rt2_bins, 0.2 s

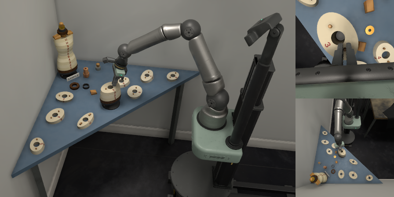R 599 -123 143, 26 8 -96, 31 -95 0, 6. Base. Camera 352 1249 1364, 3 -72 -69, -99 -9 6

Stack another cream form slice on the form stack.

0 128 128 128 128 128 126 203 128 128 128
